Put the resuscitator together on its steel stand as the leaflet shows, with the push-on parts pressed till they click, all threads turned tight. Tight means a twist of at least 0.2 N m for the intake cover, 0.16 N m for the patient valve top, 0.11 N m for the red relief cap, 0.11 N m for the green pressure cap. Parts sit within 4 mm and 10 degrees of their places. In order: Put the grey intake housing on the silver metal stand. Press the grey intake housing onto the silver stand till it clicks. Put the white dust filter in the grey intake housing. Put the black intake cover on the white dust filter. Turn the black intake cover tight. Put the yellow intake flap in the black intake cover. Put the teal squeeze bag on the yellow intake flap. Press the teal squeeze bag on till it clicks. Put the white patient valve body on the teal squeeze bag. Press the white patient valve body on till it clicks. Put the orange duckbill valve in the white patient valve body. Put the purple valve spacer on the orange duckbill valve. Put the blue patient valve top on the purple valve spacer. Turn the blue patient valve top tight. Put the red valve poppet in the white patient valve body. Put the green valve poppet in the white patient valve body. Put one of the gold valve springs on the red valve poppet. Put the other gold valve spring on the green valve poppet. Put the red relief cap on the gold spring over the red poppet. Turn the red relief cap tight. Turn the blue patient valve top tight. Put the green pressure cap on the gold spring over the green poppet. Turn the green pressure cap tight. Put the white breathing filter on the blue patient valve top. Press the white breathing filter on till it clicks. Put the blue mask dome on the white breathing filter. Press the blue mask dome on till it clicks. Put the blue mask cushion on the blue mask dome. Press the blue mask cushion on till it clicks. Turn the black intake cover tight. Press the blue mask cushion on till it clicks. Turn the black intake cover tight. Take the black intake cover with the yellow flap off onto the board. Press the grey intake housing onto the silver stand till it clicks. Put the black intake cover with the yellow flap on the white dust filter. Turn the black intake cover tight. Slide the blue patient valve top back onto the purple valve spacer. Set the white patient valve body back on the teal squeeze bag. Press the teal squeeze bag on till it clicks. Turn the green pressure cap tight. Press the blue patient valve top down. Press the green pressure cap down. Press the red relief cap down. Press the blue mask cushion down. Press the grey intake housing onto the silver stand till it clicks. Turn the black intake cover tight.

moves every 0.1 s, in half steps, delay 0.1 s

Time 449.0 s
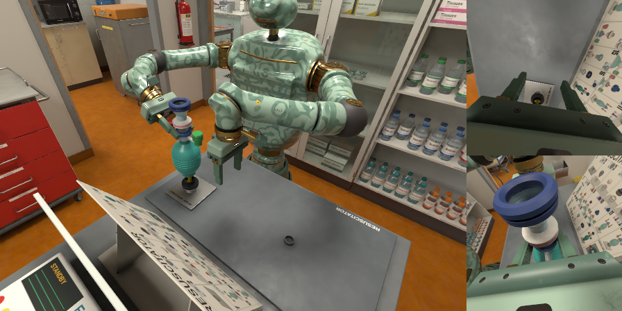C537 R469590395568551447439500421046e425566496 L501608373500600500436500423069e573564376

R506498530
R510498554
R514498573
R516498592500498500500
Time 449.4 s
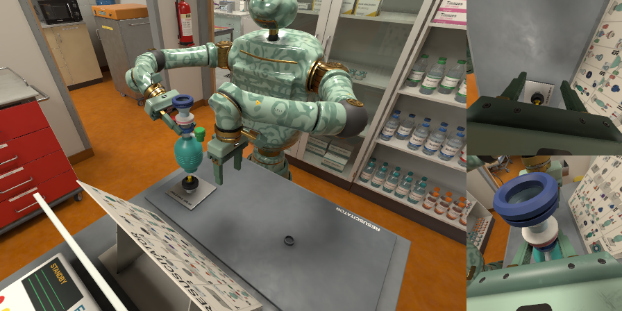C537 R471590405568551447438499421046e421567505 L501608373500600500436500423069e573564376

R518498604e478492593
R518498607
R518498601 L499500501
R516498587 L488504508
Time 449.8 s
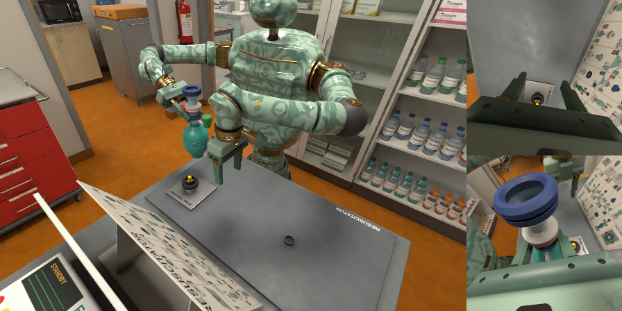C537 R474590426568551447439499421046e417566524 L501608373500600500436500423069e573564376

R514498570 L477510516
R510498551 L462516527
R508498534 L449522537
R504498518 L436530546
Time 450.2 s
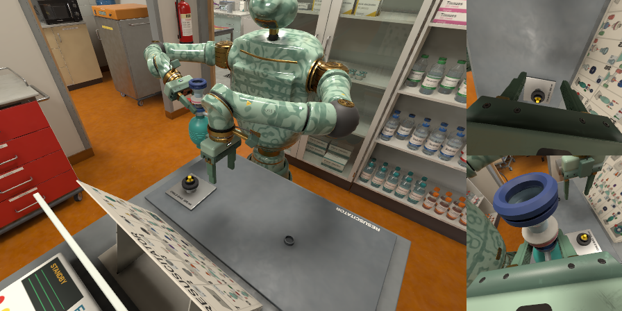C537 R477590437568551447439499421046e418566535 L493611378500600500436500423069e566565378

R501498507500500500500 L429534553
L425536557
R500498500 L423534556
L429534553
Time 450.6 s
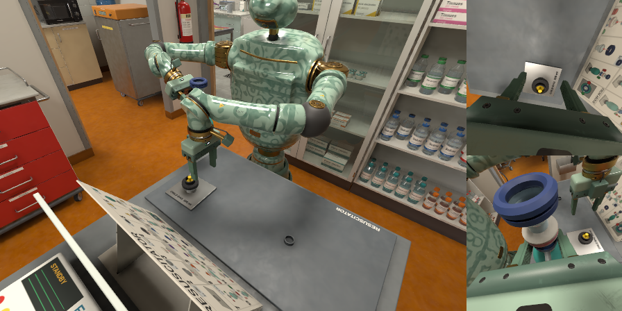C537 R477590438568551447439499421046e418566536 L478619389500600500436501423069e550569385

L438536545
L455542534
L473544520
L488538508
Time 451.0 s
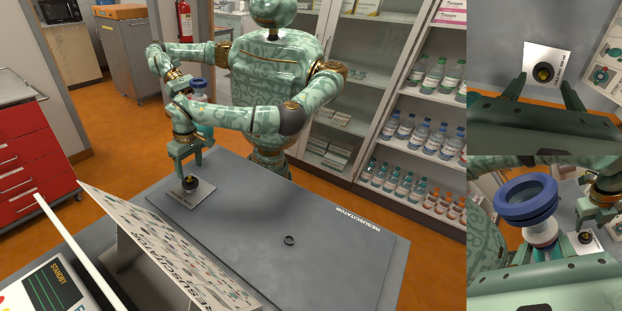C537 R477590438568551447439499421046e418566536 L468627397500600500436500423069e540574392

L497526503
L501514501
hold
hold
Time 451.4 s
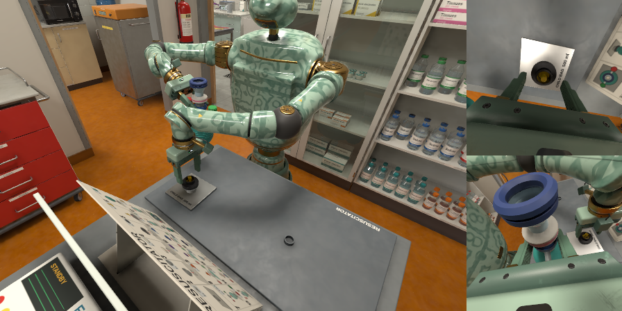C537 R477590438568551447439499421046e418566536 L467631397500600500436500423069e540576392

hold
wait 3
L501510501500498500495
L501522501
L501532501
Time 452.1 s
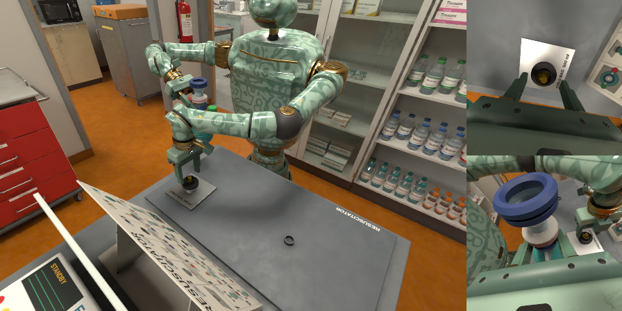C537 R477590438568551447439499421046e418566536 L467633397500600500437500423064e540578392

L501534501499500501500
L501530501
L501520501
L500510503
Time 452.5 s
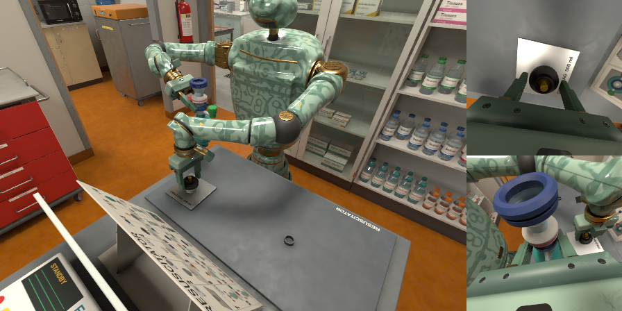C537 R477590438568551447439499421046e418566536 L467640397499600500437499423064e540581393

hold
hold
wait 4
L503498500500500500497
L503498500500500500496
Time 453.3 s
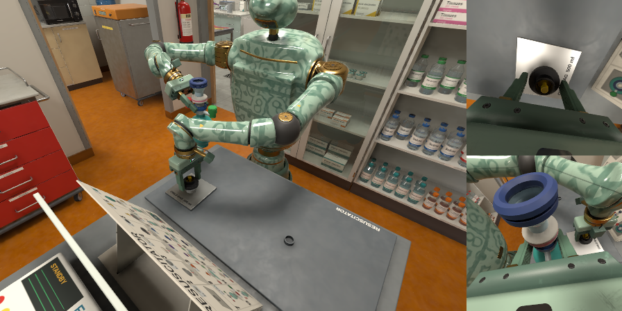C537 R477590438568551447439499421046e418566536 L467640397499600500437499423063e540582393

hold
L500498500500500500497
hold
L500498503500500500497
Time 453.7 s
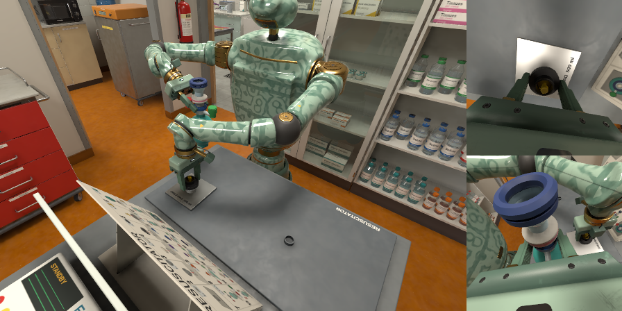C537 R477590438568551447439499421046e418566536 L467640397499600500437499423057e540582393

hold
hold
L500500500500500500496
L500500500500500500509
hold
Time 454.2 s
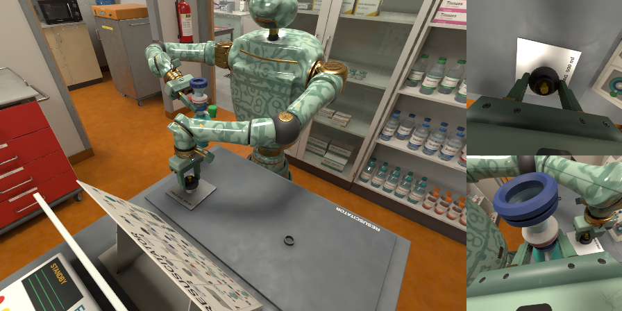C537 R477590438568551447439499421046e418566536 L467640397499600500437500423057e540582393

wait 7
L501496501
L500490500
L500482500
L501476501
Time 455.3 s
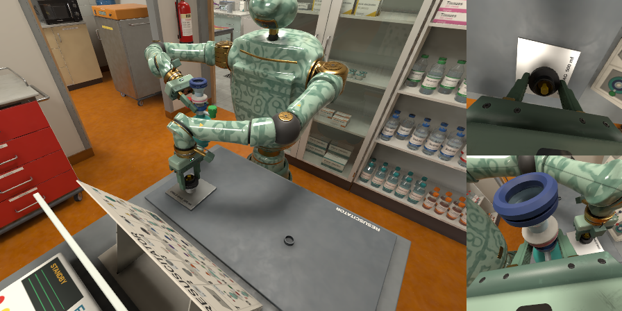C537 R477590438568551447439500421046e418566536 L467638397499600500437500423057e540581393

L501466501
L501460501
L500454500
L501456501
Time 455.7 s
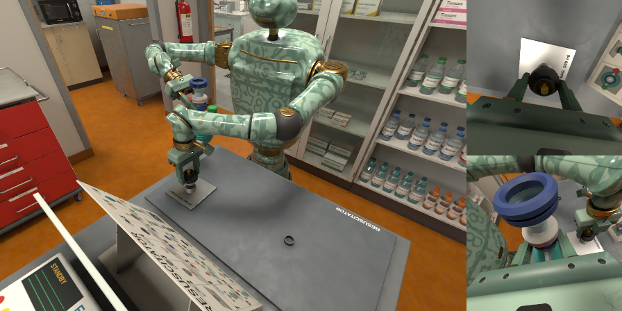C537 R477590438568551447439499421046e418566536 L467631397499600500437499423057e540576392

L500462500
L501472501
L501484501
hold
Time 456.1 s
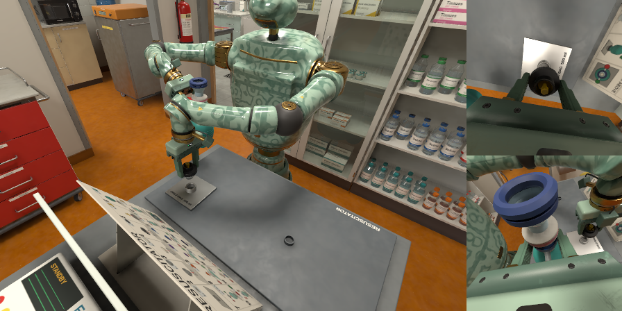C537 R477590438568551447439500421046e418566536 L467625397499600500437499423057e540573392

hold
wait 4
L501520501504500507500
L503542500510500513500
L504546499511500514500
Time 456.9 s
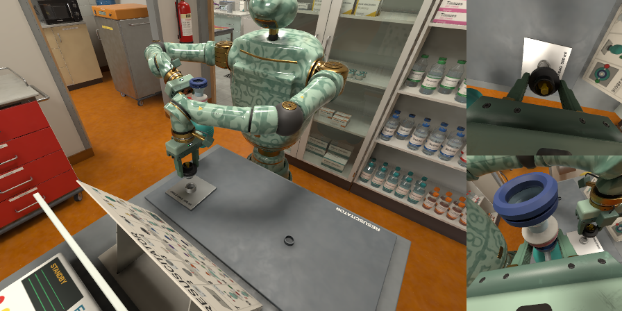C537 R476590438568551447439499421046e418566536 L467628398497600502437499423057e543577390

L503534500508500512500
L501524501504500507500
L501516501
L501508499501500501500
